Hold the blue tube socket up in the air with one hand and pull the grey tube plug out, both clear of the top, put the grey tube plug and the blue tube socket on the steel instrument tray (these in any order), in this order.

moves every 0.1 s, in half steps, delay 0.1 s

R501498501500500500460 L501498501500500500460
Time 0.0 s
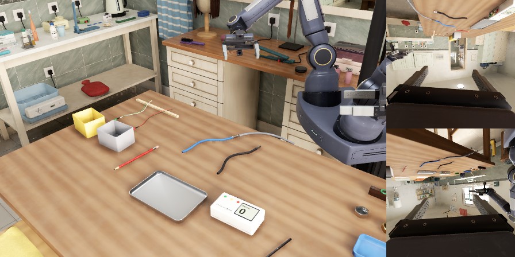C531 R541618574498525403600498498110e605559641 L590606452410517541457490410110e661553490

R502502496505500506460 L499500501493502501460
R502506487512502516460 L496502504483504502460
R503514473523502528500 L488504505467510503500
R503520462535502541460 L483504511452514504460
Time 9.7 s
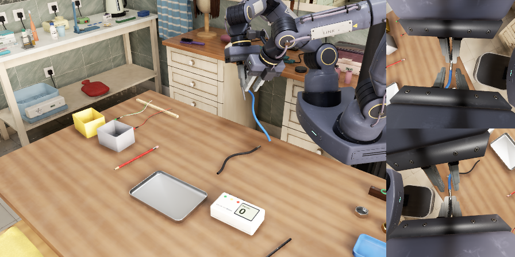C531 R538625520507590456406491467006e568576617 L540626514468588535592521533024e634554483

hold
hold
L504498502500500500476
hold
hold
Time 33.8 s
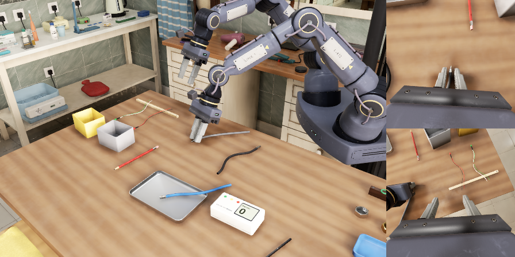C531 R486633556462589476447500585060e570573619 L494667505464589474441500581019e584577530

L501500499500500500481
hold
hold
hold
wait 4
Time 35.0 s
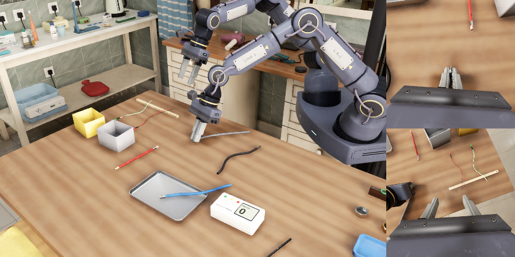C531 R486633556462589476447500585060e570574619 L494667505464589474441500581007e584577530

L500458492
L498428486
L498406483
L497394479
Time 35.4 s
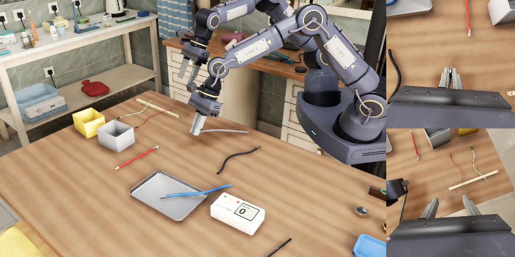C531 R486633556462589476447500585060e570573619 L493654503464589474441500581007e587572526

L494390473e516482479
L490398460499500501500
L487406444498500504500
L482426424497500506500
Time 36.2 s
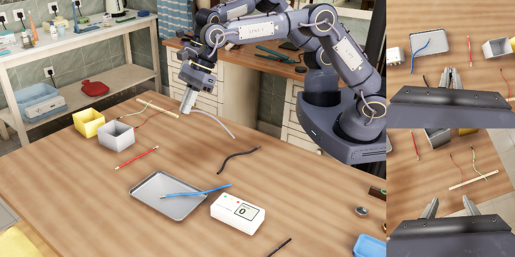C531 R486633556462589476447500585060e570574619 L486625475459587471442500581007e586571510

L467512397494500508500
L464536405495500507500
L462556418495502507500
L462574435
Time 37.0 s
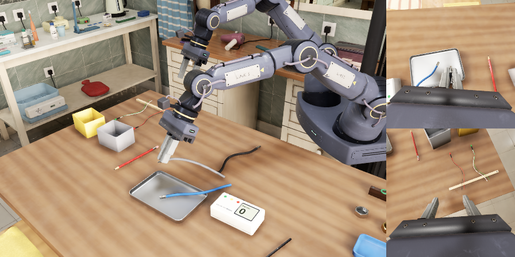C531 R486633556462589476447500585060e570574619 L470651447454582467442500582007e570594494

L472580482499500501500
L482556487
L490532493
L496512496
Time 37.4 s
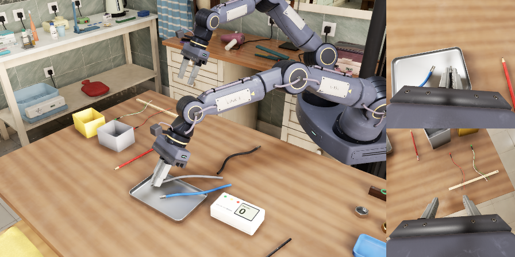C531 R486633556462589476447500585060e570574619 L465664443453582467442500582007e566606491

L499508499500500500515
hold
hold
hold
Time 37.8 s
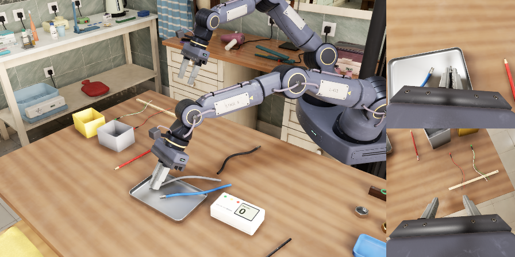C531 R486633556462589476447500585060e570574619 L465665443453582467442500582018e565608490

hold
hold
hold
hold
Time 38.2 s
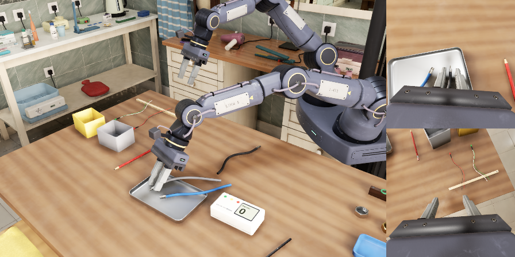C531 R486633556462589476447500585060e570574619 L465665443453582467442500582022e565608490

hold
L504498502
hold
hold
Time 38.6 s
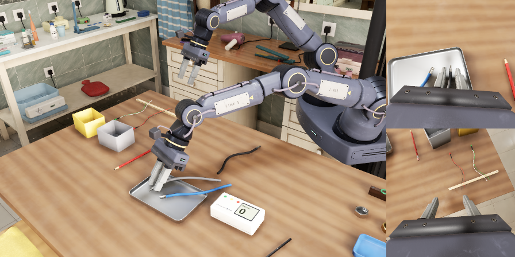C531 R486633556462589476447500585060e570574619 L465665443453582467442500582022e565607491

L504498502
hold
hold
L510484507500500500538
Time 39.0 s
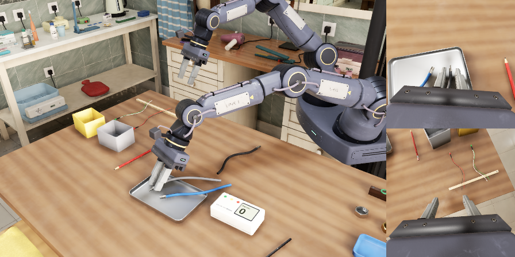C531 R486633556462589476447500585060e570574619 L465665443453582467442500582022e565607491

L518470513
L529446520
L537434523
L540418529
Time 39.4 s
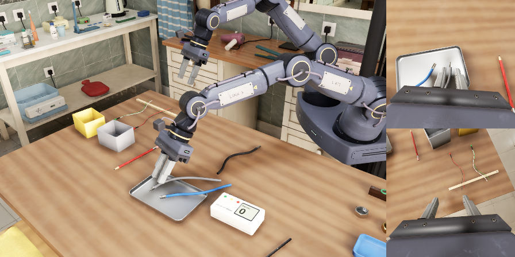C531 R486633556462589476447500585060e570574619 L470656447453582467442500582031e570595494

L543416531500500500500
L543420529e537438531
L540424526
L530440521
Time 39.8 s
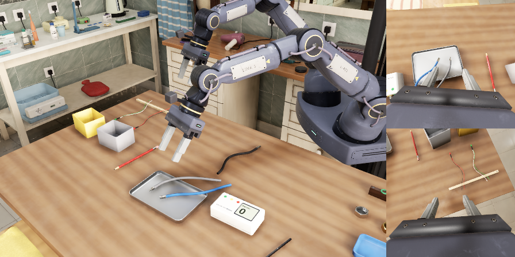C531 R486633556462589476447500585060e570574619 L478640452453582467443500582060e578581500

L521458514
L511480506
hold
hold
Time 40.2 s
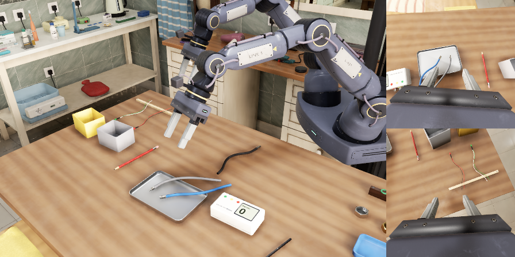C531 R486633556462589476447500585060e570574619 L480634454453582467442500582060e581577502

hold
hold
hold
hold
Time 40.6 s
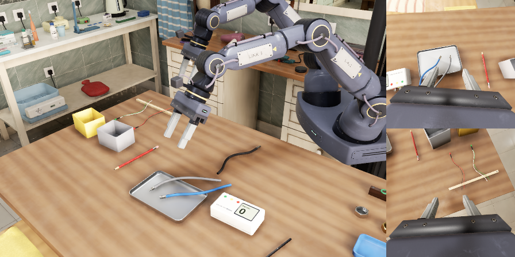C531 R486633556462589476447500585060e570574619 L480634454453582467442500582060e581577502

hold
hold
hold
hold
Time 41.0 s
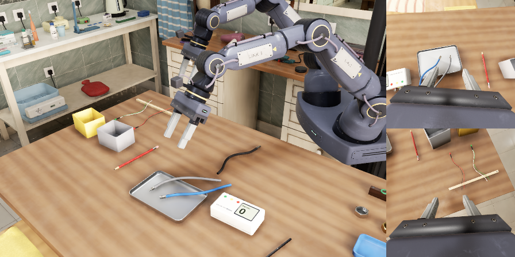C531 R486633556462589476447500585060e570574619 L480634454453582467442500582060e581577502

done
